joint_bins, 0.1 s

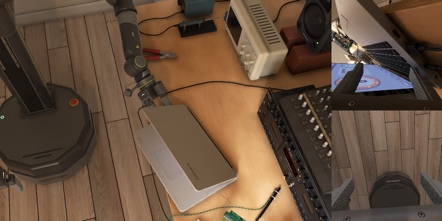R joints 56 -18 61 -5 -115 24, 597 27 161, 0 0 -100, 0 -100 0, 110. L joints -25 50 102 -14 -26 -70, 418 566 56, 83 34 -45, -56 62 -55, 76. Torso joints 691. Camera 998 396 1124, -49 14 -86, 25 97 1

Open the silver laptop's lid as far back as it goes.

128 128 127 128 128 128 255 128 128 127 125 129 145 175 128
